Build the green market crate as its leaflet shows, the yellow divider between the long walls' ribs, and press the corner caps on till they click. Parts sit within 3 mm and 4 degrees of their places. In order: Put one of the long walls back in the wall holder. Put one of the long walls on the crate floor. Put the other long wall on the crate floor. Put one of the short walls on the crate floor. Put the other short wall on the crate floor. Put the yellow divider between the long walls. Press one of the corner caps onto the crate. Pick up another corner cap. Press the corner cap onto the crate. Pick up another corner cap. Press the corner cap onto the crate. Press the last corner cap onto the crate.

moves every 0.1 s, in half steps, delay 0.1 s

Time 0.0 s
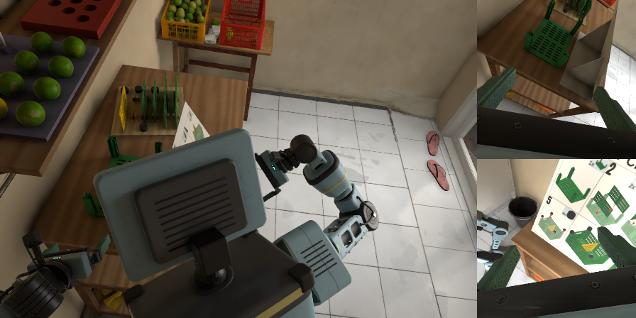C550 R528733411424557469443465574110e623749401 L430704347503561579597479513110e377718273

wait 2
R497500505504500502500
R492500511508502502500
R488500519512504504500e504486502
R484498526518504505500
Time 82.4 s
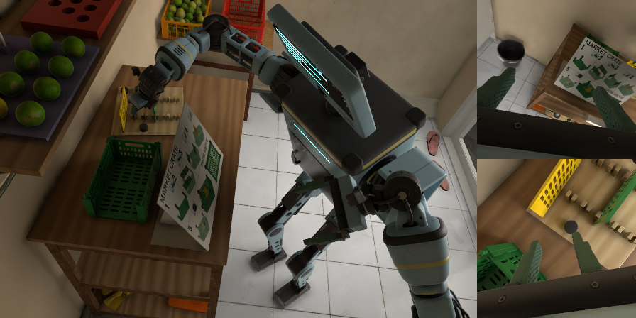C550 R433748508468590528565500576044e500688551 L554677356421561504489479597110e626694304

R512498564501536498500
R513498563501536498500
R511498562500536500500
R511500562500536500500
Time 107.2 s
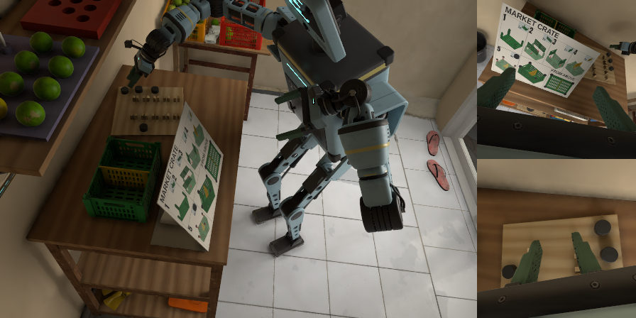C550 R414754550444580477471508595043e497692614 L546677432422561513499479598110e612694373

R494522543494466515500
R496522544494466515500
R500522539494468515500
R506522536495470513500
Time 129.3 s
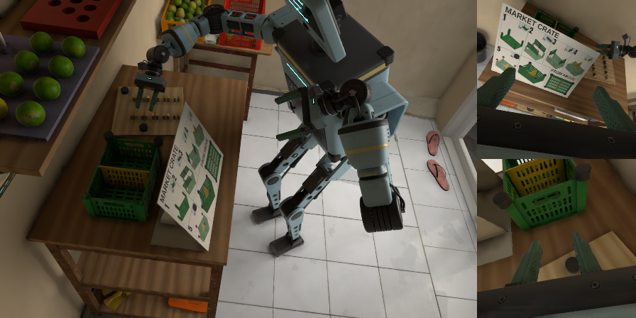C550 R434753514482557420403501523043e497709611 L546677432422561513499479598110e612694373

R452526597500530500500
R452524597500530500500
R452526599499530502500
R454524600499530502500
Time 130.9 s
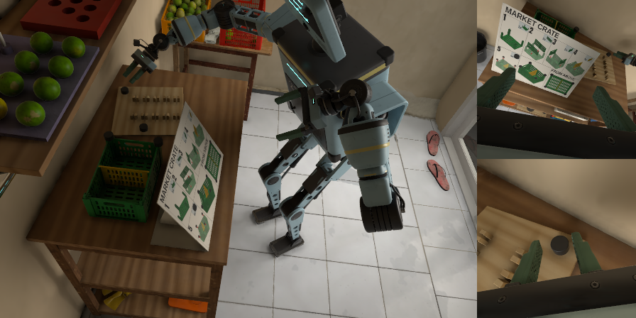C550 R405769571437555444434501575043e508712625 L546677432422561512499479598110e612694373

R477542476
R477544481
R487542489
R495532496
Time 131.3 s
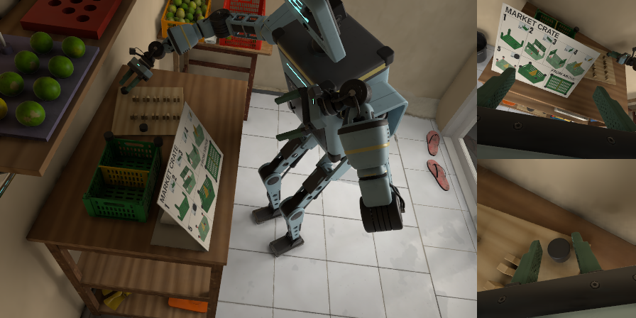C550 R401778567438555444434501575043e504720617 L546677432422561512499479598110e612694373

R500518500
hold
hold
R500500500500500500460
R500500500500500500460
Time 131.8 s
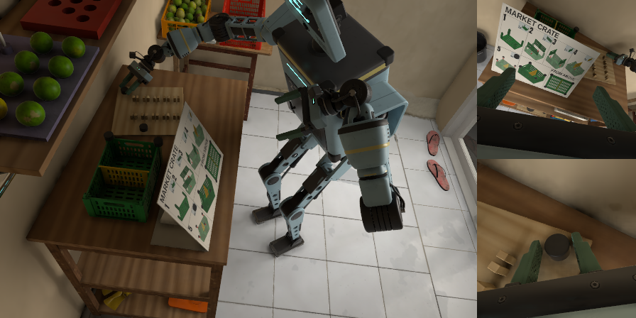C550 R401781567437555444434501575043e504721616 L546677432422561512499479598110e612694373

R500500500500500500463
hold
hold
hold
R500474500
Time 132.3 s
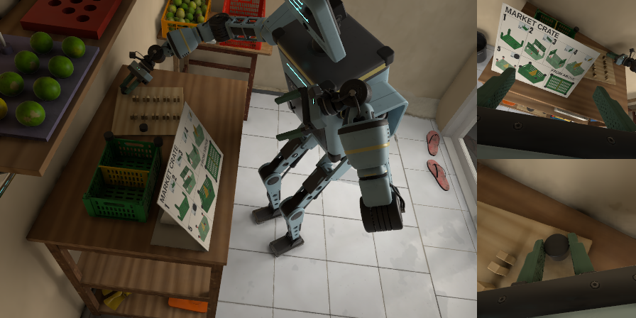C550 R401781567437555444434501575033e504721616 L546677432422561512499479598110e612694373

R500444500e500454523
R499416502
R502404501
R502396501
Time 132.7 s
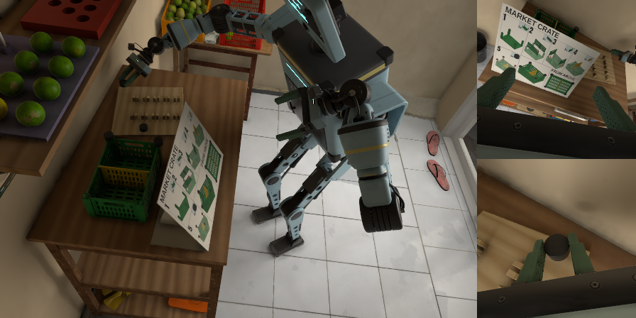C550 R401768567437555444434501575032e504713620 L546677432422561512499479598110e612694373

R502400501
R500418500
R500440500
R500468500
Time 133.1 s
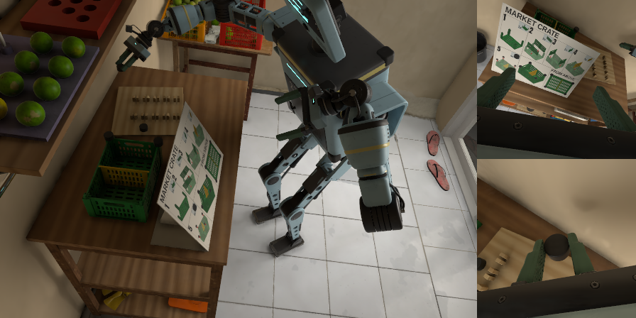C550 R401747567438555444434501575032e506702625 L546677432422561513499479598110e612694373

hold
hold
hold
B500500507
B502502520
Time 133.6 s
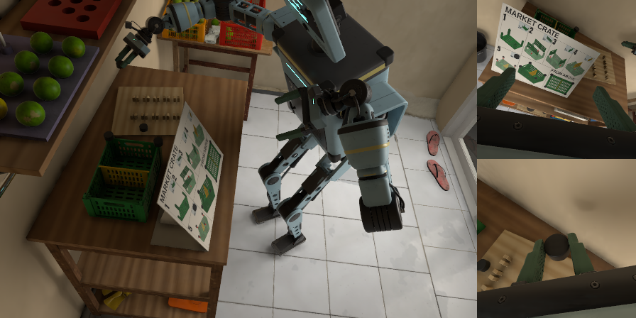C550 R401746567438555444434501575032e506702625 L546677432422561512499479598110e612694373

B503505536
B504507549
B505508559
R501498498500502500500 B506509566
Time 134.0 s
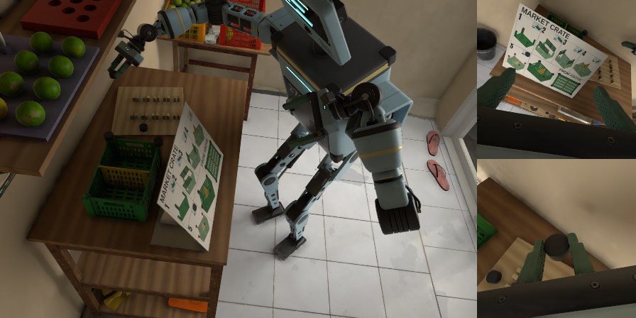C550 R397746545443555438427501568032e496702613 L554677425421561505490479597110e626694372

B506510572
B506510573
B506510572
B505509567
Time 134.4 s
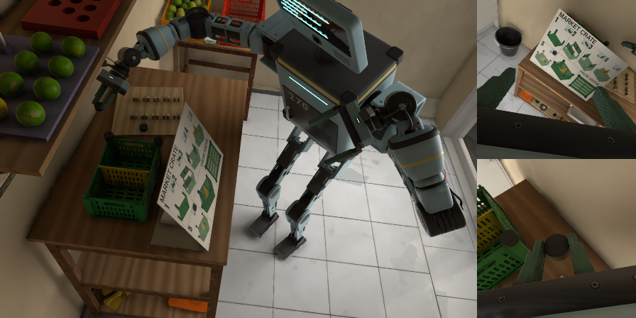C550 R396746496457555428415501552032e478702583 L574677411422561488470479593110e655694374

B505508560
B504506549
B503505537
B502503523
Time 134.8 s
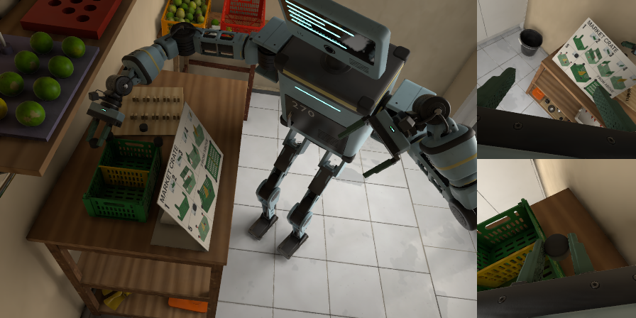C550 R403746454471555422407501536032e469702555 L594677402425561475454479586110e680694381

hold
hold
R499502498 B500500500
R501504476
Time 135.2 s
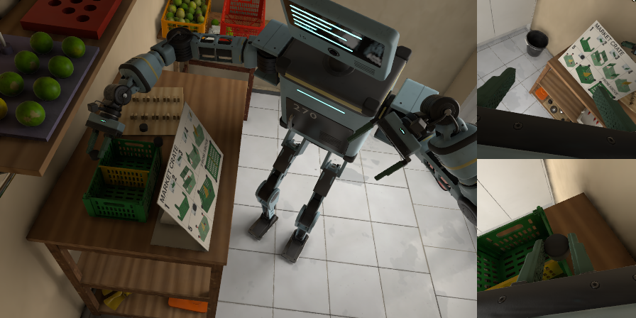C550 R406746445474555421405501532032e467702548 L599677401426561472450479584110e686694383

R504508448
R504512422
R504514409499500498500
R503512421
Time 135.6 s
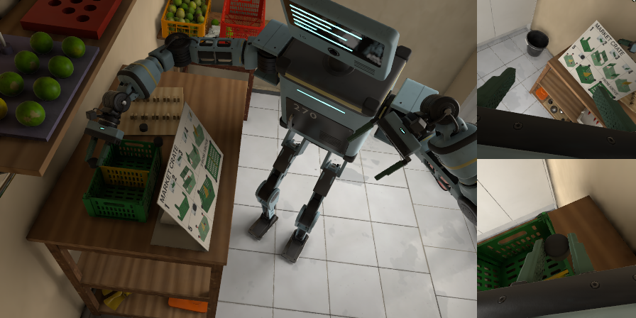C550 R406747435474555420405501532032e466703539 L599677401426561471450479584110e686694383

R503508443
R500504472
R500500490
hold
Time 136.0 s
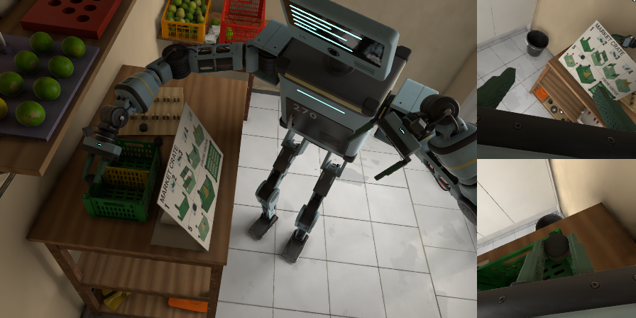C550 R407750422475555420405502532032e466706527 L599677401426561471450479584110e686694383

hold
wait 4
R502500499
hold
hold
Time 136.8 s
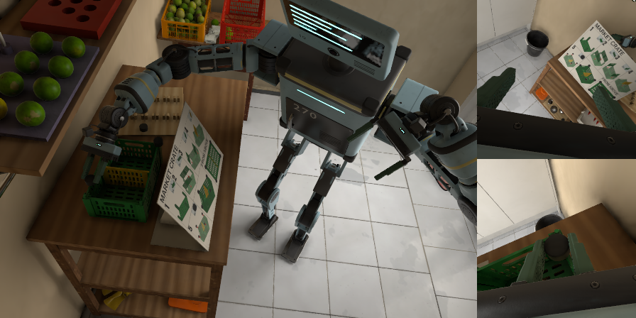C550 R407749422475555420405502532032e466706527 L599677401426561471450479584110e686694383

R500500500
R496502488
R488504463
R484510449501502502500
R484518451
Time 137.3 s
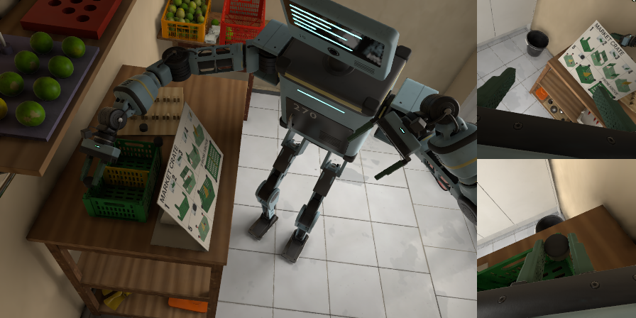C550 R406750418475554420405502531032e466707522 L599677401426561471450479584110e686694383

R488520469
R496520488
R499514498
R500512500
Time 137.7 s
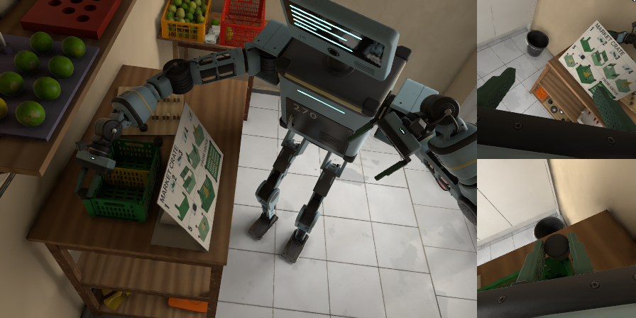C550 R404754411474555421405502532032e469710512 L599677401426561471450479584110e686694383

R500510500
hold
hold
hold
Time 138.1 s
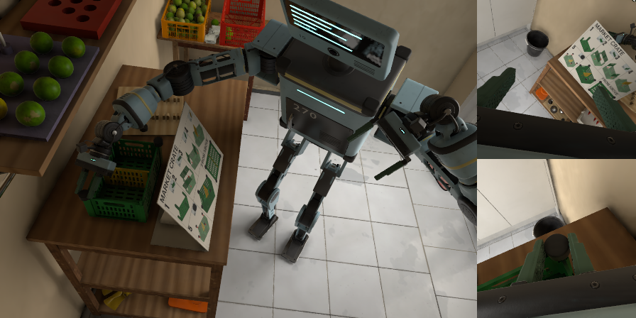C550 R404756411474555421405501533032e469711511 L599677401426561471450479584110e686694383

R500506500
R499512498
R500514497
R500518497
R500520497
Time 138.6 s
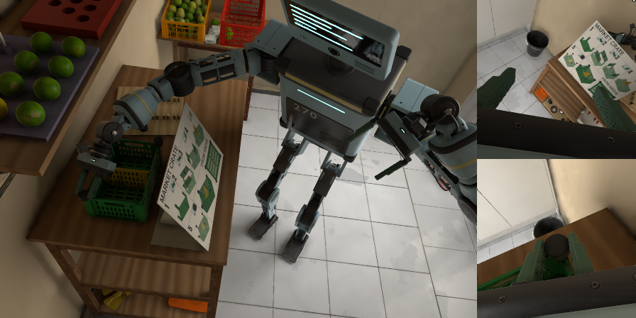C550 R404756411473554420405501533032e469712510 L599677401426561471450479584110e686694383

R500518497
R500512497
R502506499
R502500499
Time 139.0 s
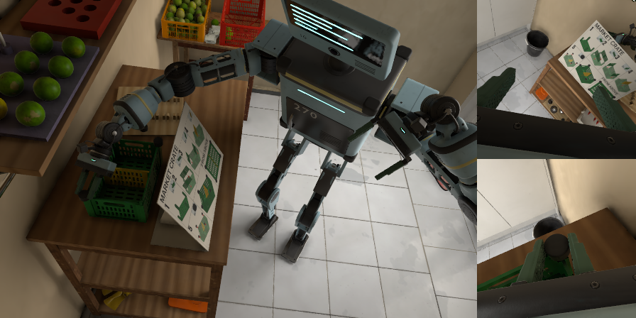C550 R404756411473554420406501533032e470712510 L599677401426561471450479584110e686694383

R502494499
hold
R500492500
hold
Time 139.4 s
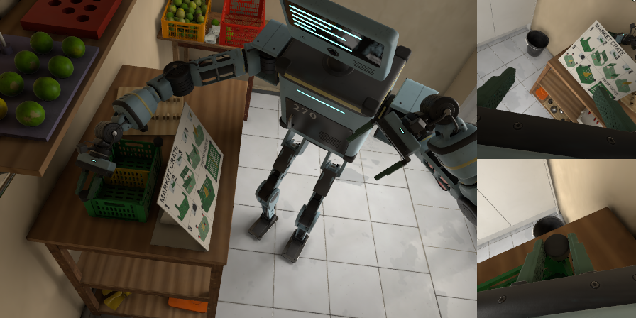C550 R404756411474555421405501532033e469711511 L599677401426561471450479584110e686694383

hold
hold
R500502500
R500506500500500500513
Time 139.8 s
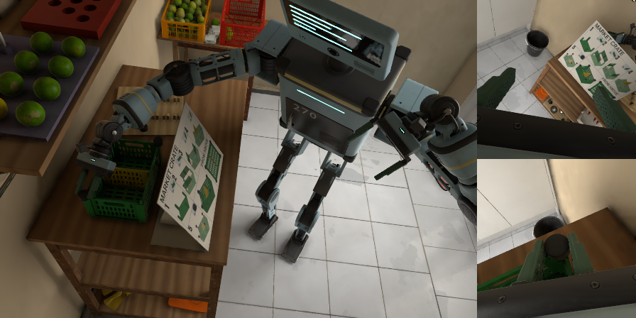C550 R404756411474555421405501532032e469711511 L599677401426561471450479584110e686694383

hold
hold
hold
hold
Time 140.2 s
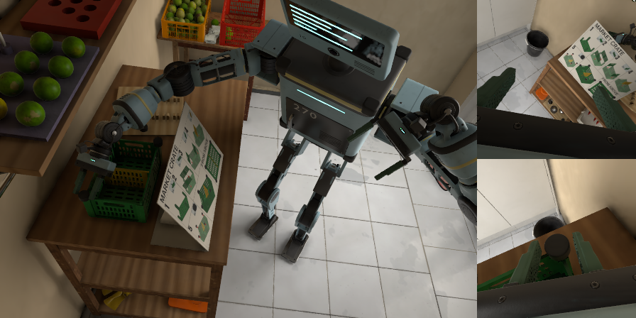C550 R404756411473555421405501533045e469711511 L599677401426561471450479584110e686694383

hold
hold
R502474506
R507448515500498500497
R517434537
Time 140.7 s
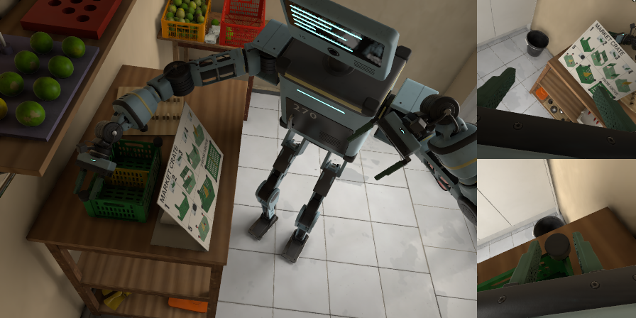C550 R404755411474555421405502532045e469710512 L599677401426561471450479584110e686694383

R533444560500498500500
R544460580500496500500e489458614
R553478588
R557488593499496498500
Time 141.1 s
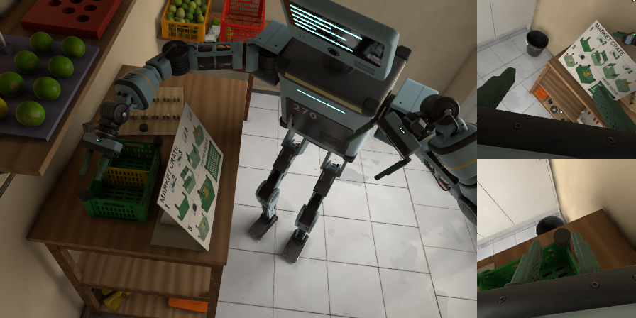C550 R411742426475555420405501531042e465699538 L599677401426561471450479584110e686694384

R557490593500494497500
R554492595502492499500
R551494598502492499500
R546502599502492499500
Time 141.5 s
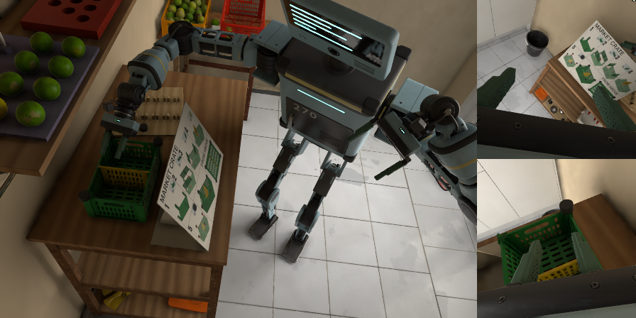C550 R421740443477555420404501528042e469697555 L599677401426561471450479584110e686694384

R541508598500488500500
R533518602500486500500
R526526602503484500500
R520534602503482500500e539496558
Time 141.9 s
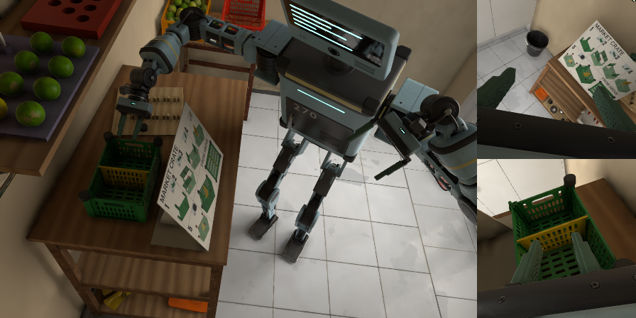C550 R430741465483555418402501521042e478694575 L599677401426561471450479584110e686694384

R512542601502480499500e536506548
R504548597502478499500e529512536
R500550595503478500500
R498556594503478500500
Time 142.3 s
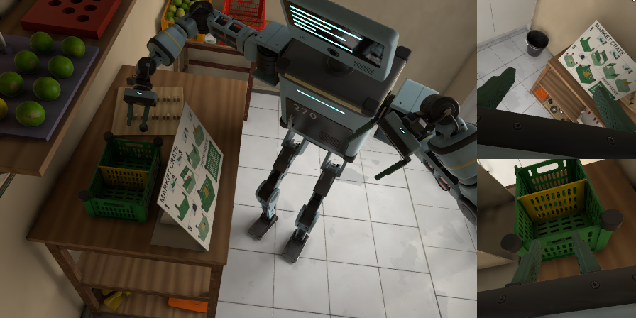C550 R433750487495557418400501507042e485694585 L599677401426561471450479584110e686694383

R496558593503478500500
R494556592503478500500
R496554591506478501500
R498544574504482502500
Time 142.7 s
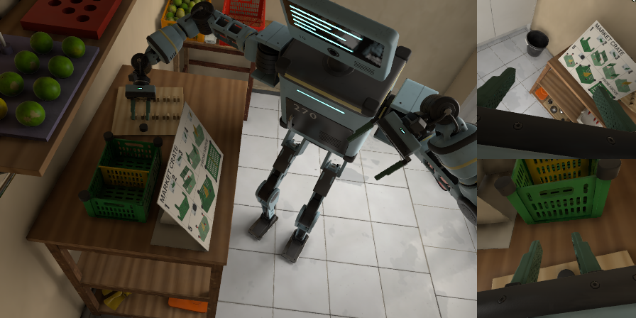C550 R432763509509558419401500489042e486696587 L599677401426561471450479584110e686694383

R497534554503486500500
R499518527
R499506508
hold
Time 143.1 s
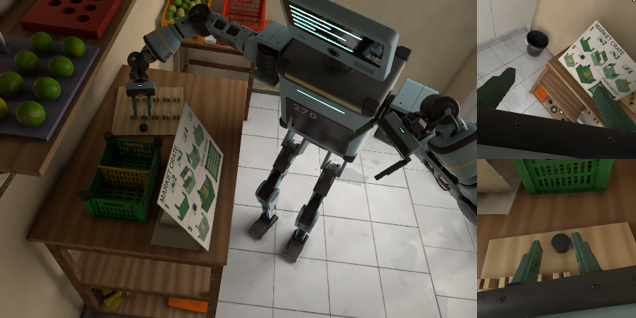C550 R431769519516559421402500481042e485697585 L599677401426561471450479584110e686694383

hold
R502514486
R501528473
R502538470
R501542473
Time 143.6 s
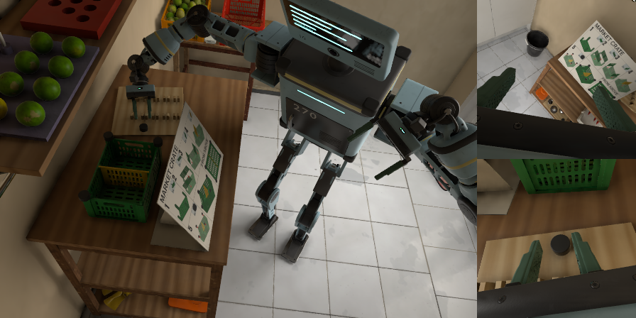C550 R431772516516559421402500481042e483697583 L599677401426561471450479584110e686694383

R500538484503500500500
R501530494
R500516500
hold
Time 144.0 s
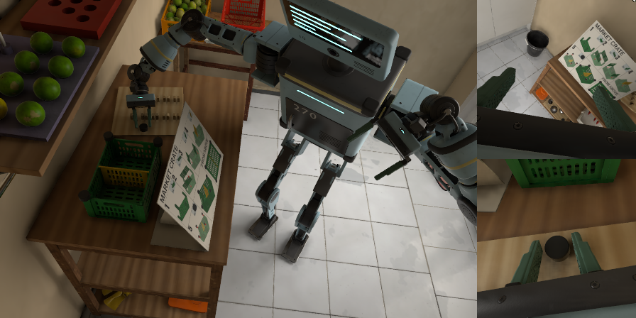C550 R432780512516560422402501481042e479698577 L599677401426561471450479584110e686694383

hold
R500500500500500500460
R500500500500500500460
R500500500500498500460
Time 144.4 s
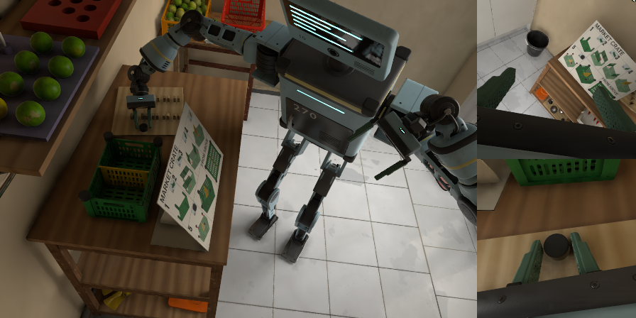C550 R431780513516560422402501481034e479698577 L599677401426561471450479584110e686694383

hold
hold
hold
R502474499
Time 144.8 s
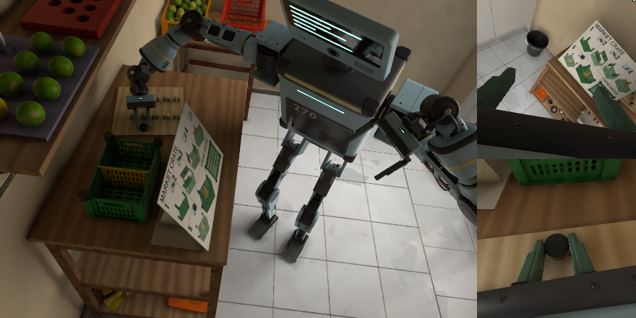C550 R432780513516560422402501480033e479698576 L599677401426561471450479584110e686694383

R502444499
R501416494
R502402486499502498500
R505400468
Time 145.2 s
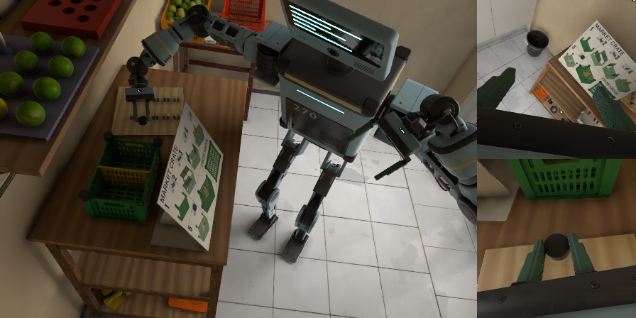C550 R432764511516560422402501481033e485696584 L599677401426561471450479584110e686694383

R508408450
R512428426
R514450409
R515472398
